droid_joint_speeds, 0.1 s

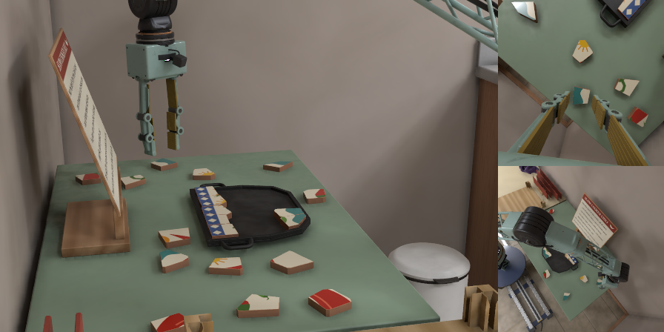R joints 2 59 63 0 60 3, 1024 -36 63, -3 1 -100, 9 100 1, 59. Torso joints 83. Base. Camera -219 1145 539, 61 -74 -30, -77 -63 -1

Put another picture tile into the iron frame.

[-0.01, 0.02, -0.02, -0.01, 0.00, 0.01, 0.66, 0.000, 0.000, 0.000, 0.00]
